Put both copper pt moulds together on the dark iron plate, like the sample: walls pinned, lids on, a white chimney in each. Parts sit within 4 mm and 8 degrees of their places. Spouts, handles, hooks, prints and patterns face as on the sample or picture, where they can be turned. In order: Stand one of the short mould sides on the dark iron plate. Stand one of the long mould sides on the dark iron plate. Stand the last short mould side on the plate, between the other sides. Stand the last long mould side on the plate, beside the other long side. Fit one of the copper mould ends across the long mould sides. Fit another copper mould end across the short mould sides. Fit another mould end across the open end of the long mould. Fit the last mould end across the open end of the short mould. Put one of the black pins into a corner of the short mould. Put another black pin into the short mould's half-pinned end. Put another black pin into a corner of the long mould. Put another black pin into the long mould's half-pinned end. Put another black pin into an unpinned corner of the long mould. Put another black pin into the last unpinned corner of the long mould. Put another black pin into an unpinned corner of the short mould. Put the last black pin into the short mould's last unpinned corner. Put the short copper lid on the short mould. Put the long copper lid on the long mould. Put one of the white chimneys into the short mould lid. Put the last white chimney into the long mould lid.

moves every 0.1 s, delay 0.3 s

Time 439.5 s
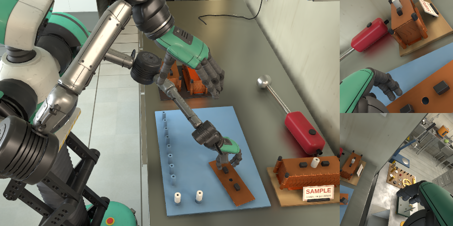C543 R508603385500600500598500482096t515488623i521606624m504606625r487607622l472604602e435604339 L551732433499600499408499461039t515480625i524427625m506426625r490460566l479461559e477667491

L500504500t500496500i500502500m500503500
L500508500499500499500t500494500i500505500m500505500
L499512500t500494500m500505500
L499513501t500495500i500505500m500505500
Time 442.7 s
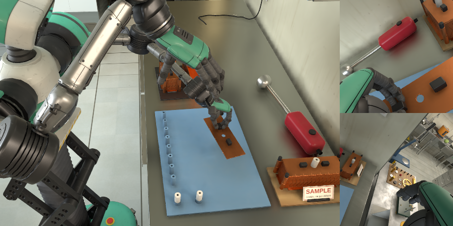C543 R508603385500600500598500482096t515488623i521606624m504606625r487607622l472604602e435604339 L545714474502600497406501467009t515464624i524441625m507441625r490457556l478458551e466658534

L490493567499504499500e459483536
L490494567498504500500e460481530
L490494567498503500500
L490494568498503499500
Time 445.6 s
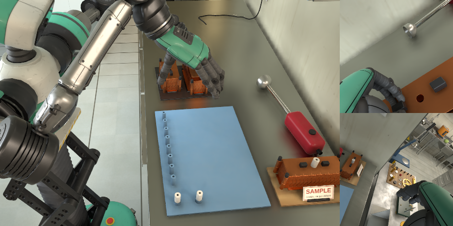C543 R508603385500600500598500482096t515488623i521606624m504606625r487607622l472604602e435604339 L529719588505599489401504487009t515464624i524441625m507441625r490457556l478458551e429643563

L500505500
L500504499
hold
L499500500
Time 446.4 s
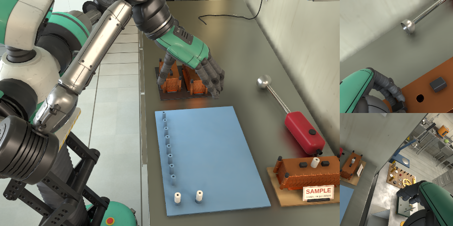C543 R508603385500600500598500482096t515488623i521606624m504606625r487607622l472604602e435604339 L529723588505599489401504487009t515465624i524441625m506441625r490457556l478458551e430645562

Lt500501500i500499500m500499500
Lt500501500i500499500
L500499500t500501500i500498500m500498500
L500497500t500502500i500498500m500497500
L500492500t500506500i500494500m500494500r500501501l500501501
L500486499t500512500i500489500m500489500r500501502l500501504
L499480497t500515500i500486500m500486500r500502506l500501503
L498476493t500511500i500490500r500501504l501501505
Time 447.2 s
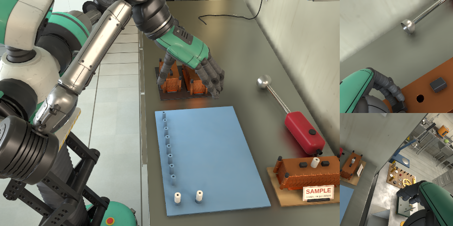C543 R508603385500600500598500482096t515488623i521606624m504606625r487607622l472604602e435604339 L529722588505599489401504487015t515468624i524438625m507438625r490457556l478458551e430644563

L497478479501502500500r500501507l501501504
L496483463501503500500r500501505l501501504
Re500500500 L494489448501504500500e482491503
L493493439501505501500
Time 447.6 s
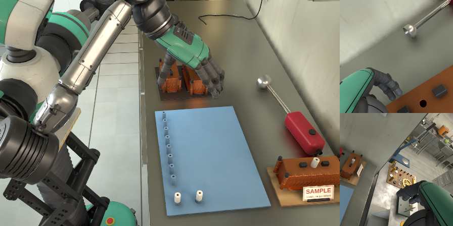C543 R508603385500600500598500482096t515488623i521606624m504606625r487607622l472604602e435604339 L528714586505599489401504487043t515482624i524424625m507424625r490459561l478460556e425640564

L493496434500506501500r500500501l500500501
L492500432500506501500
L492501432501506500500
L492502433501506501500
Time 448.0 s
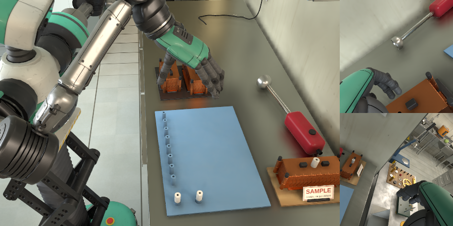C543 R508603385500600500598500482096t515488623i521606624m504606625r487607622l472604602e435604339 L526709563504600491400504494045t515483624i524423625m507423625r490460565l479461559e419637565

L493502433500505501500
L493503433500505501500
L492503434501506500500
L492504434501506500500
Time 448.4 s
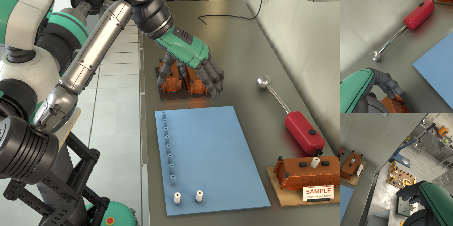C543 R508603385500600500598500482096t515488623i521606624m504606625r487607622l472604602e435604339 L522710535503600493400503502045t515483624i524423625m507423625r490460566l478461560e420637565

L492504433501505500500
L492503433501505501500
L492503433501506501500
L493504434500506500500e538520481
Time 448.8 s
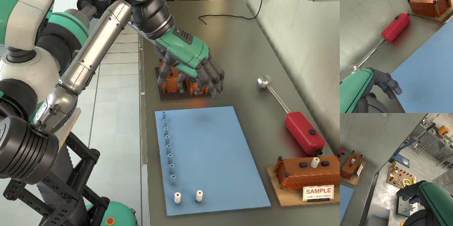C543 R508603385500600500598500482096t515488623i521606624m504606625r487607622l472604602e435604339 L519711507502600494401503510045t515483624i524423625m507423625r490460566l478461560e430642563

L493505434500506500500
L492504434501506500500
L491505433501505500500
L492505433501505500500e540522460
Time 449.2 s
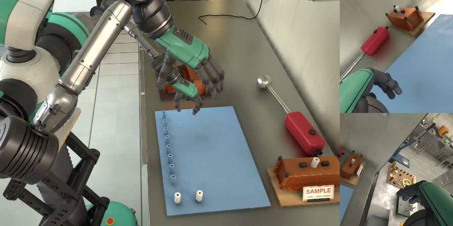C543 R508603385500600500598500482096t515488623i521606624m504606625r487607622l472604602e435604339 L516713480501600495402502518045t515483624i524423625m507423625r490460566l478461560e445651555

L492506434501506500500
L493505434501506500500
L492506434501505500500
L492508434501505500500e526514444
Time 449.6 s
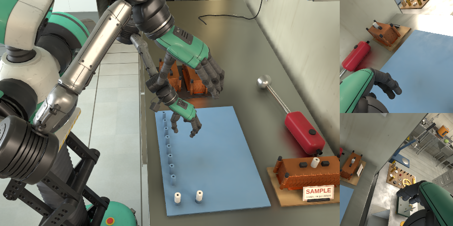C543 R508603385500600500598500482096t515488623i521606624m504606625r487607622l472604602e435604339 L512715451501600497403501526045t515483624i524423625m507423625r490460566l478461560e462661538

L492509435501506500500e521511444
L493509438501506500500e515510445
L493511447500505499500e508509452
L495511459500503499500e503507462
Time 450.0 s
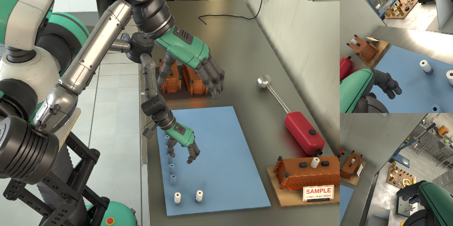C543 R508603385500600500598500482096t515488623i521606624m504606625r487607622l472604602e435604339 L509718424500600498406500533045t515483624i524423625m507423625r490460566l478461560e473668515

L496511475e500506477
L498510488499501500500
L500506497
L500502500
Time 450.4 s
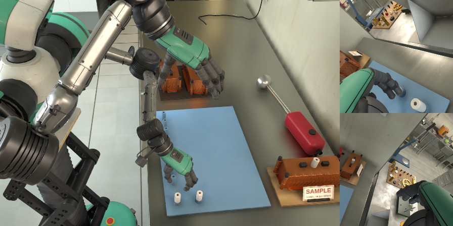C543 R508603384500600500598500482096t515488623i521606624m504606625r487607622l472604602e435604339 L506723403500600500408500539045t515483624i524423625m507423625r490460566l478461560e475671498

hold
hold
hold
hold
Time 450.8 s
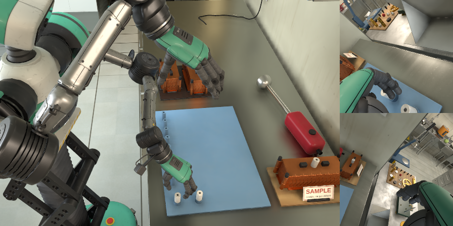C543 R508603385500600500598500482096t515488623i521606624m504606625r487607622l472604602e435604339 L506725401500600499408500539045t515483624i524423625m507423625r490460566l478461560e474672497

L500504500t500495500i500505500m500504500
L500509500
L500513500t500495500i500505500m500504500
L500515500501501500500t500496500i500505500m500504500
L500513500t500496500i500505500m500504500
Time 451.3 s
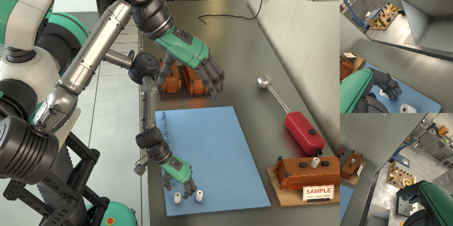C543 R508603385500600500598500482096t515488623i521606624m504606625r487607622l472604602e435604339 L506727401500600499408500539039t515480624i524427626m507426625r490460566l478461560e474673497

L500509500500500500500t500496500i500506500m500504500
Lt500496500i500506500m500504500
Lt500496500i500506500m500504500
L500500500t500495500i500506500m500504500
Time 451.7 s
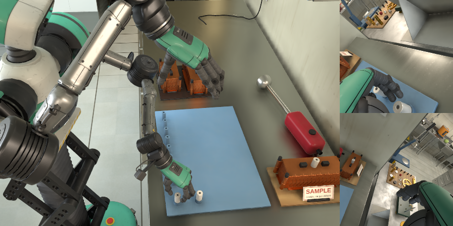C543 R508603385500600500598500482096t515488623i521606624m504606625r487607622l472604602e435604339 L506732401500600500408500540029t515476624i524433626m507430625r490460566l478461560e473675497

Lt500495500i500506500m500504500
Lt500495500i500506500m500504500
Lt500495500i500506500m500504501
Lt500500499i500501499m500504500
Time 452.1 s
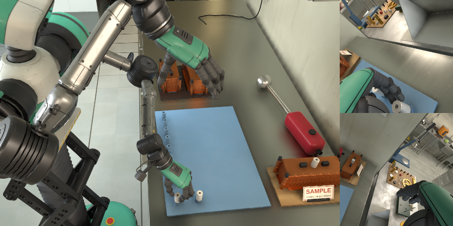C543 R508603385500600500598500482096t515488623i521606624m504606625r487607622l472604602e435604339 L506733401500600500408500540018t515470625i524440626m507435625r490460566l478461560e473675497

Lm500505500
L500498500t501492498i499506498m500502498r500500499
L499494500t501484496i498509498m499503498r500500497l501500497
L499488500t501484496m499503498
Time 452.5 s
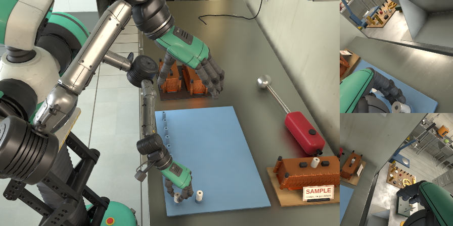C543 R508603385500600500598500482096t515488623i521606624m504606625r487607622l472604602e435604339 L506733401500600500408500540015t515471624i524442625m507439626r490460566l478461560e473675497

L500483501m500505498r500500497
L500477504r500500497l501500497e505489506
L500472511t502487497m500506498e506486512
L499472526r500500497e503486527
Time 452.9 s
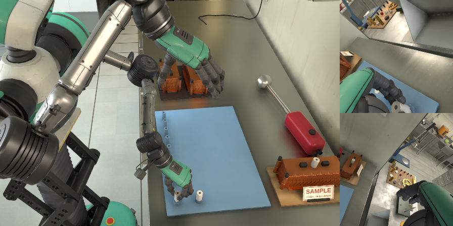C543 R508603385500600500598500482096t515488623i521606624m504606625r487607622l472604602e435604339 L506729401500600499408500540012t514468624i524443626m506438625r490460563l479461557e474674497

L498475542t502486496i498509497m499506497r500500497l500500498
L498479555t502485495m500507497l500500498
L498483563t503483494i498510496m500508496r500499497l500499498
L497487566t503482494e478482562
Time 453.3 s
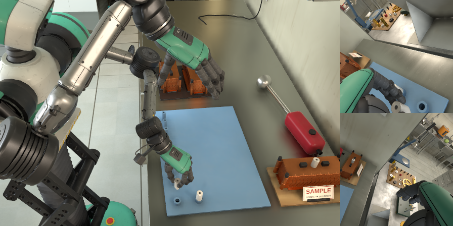C543 R508603384500600501598500482096t515488623i521606624m504606625r487607622l472604602e435604339 L505718411500600499408500540012t514468625i524443626m506438625r490460560l479461554e475668508

L497490567i498510496l500499499
L497492567r499499499l500499499
L497493567500499501500
L497494567
